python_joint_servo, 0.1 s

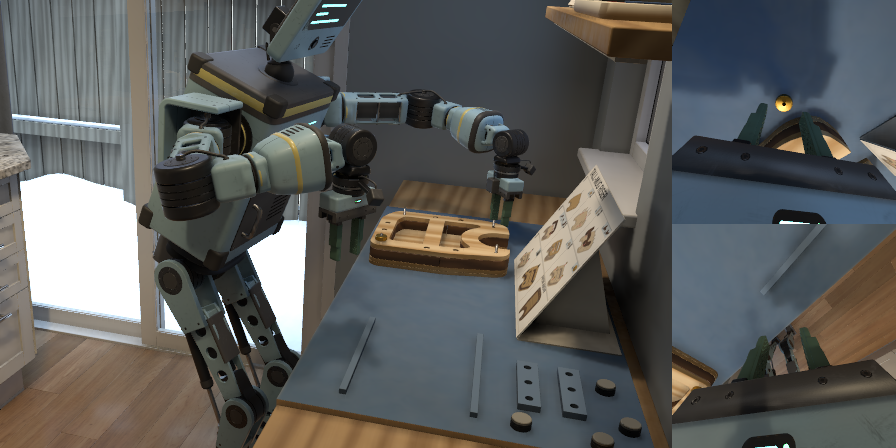R joints 108 68 -75 121 -85 100 75, 406 -324 155, 0 0 -100, -37 -93 0, 44. L joints 114 41 -101 71 95 -83 -111, 598 320 67, -1 0 -100, 64 -77 0, 46. Torso joints 450. Base. Camera 844 -1481 638, -35 88 -33, 92 39 5
right.servo_j([1.883, 1.183, -1.316, 2.108, -1.482, 1.752, 1.315])
right.gripper.move(0.044)
left.servo_j([1.990, 0.709, -1.759, 1.241, 1.663, -1.441, -1.931])
left.gripper.move(0.046)
torso.move(0.450)
base.move(0.000, 0.000, 0.000)

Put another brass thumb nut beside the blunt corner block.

right.servo_j([1.883, 1.181, -1.316, 2.108, -1.482, 1.753, 1.316])
left.servo_j([1.972, 0.707, -1.760, 1.236, 1.655, -1.425, -1.933])
